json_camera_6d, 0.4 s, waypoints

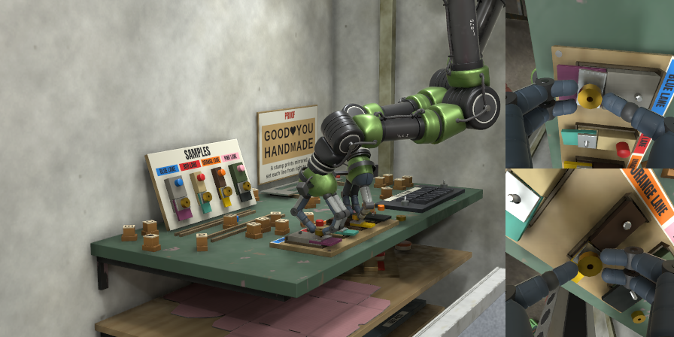R 256 120 1761, -1 98 22, -25 -21 94, 23, tips 0 -21 128, 12 19 130, -12 19 130. L 152 145 1613, 8 99 12, -80 -1 60, 25, tips 0 21 129, 12 -20 131, -12 -20 130. Base. Camera 435, -1 -99 -16
{"right": {"position": [0.256, 0.120, 1.761], "rotation": [-0.967, 0.048, -0.250, -0.255, -0.213, 0.943], "gripper": 0.023, "thumb": [0.000, -0.021, 0.128], "index": [0.012, 0.019, 0.130], "middle": [-0.012, 0.019, 0.130]}, "left": {"position": [0.152, 0.145, 1.613], "rotation": [-0.592, 0.139, -0.794, -0.802, -0.006, 0.597], "gripper": 0.025, "thumb": [0.000, 0.021, 0.129], "index": [0.012, -0.020, 0.131], "middle": [-0.012, -0.020, 0.130]}, "base": [0.000, 0.000, 0.000]}

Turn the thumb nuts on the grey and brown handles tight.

{"right": {"position": [0.255, 0.120, 1.760], "rotation": [-0.319, 0.147, -0.936, -0.947, -0.093, 0.308], "gripper": 0.022, "thumb": [0.000, -0.021, 0.129], "index": [0.012, 0.018, 0.131], "middle": [-0.012, 0.018, 0.131]}, "left": {"position": [0.151, 0.146, 1.613], "rotation": [0.023, 0.148, -0.989, -0.997, 0.076, -0.012], "gripper": 0.016, "thumb": [0.000, 0.018, 0.129], "index": [0.012, -0.015, 0.131], "middle": [-0.012, -0.015, 0.130]}, "base": [0.000, 0.000, 0.000]}
